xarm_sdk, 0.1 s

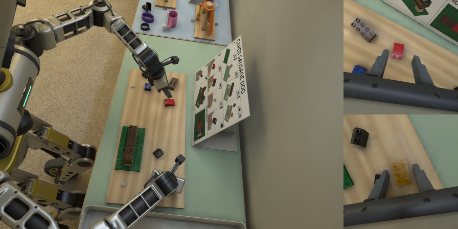R 542 -122 28, 14 41 -90, 94 -33 0, 48. L 540 237 108, 43 7 -90, 17 -99 0, 48. Base. Camera 445 -465 947, 10 56 -82, 99 -3 11
right.set_servo_cartesian([542.5, -122.3, 27.9, -179.9, -26.0, 70.7])
right.set_gripper_position(372)
left.set_servo_cartesian([540.1, 236.6, 108.4, 179.9, -25.8, 9.6])
left.set_gripper_position(369)
base.move(0.0, 0.0, 0.0)

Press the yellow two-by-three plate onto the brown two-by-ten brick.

right.set_servo_cartesian([543.1, -121.0, 24.6, -180.1, -26.0, 70.7])
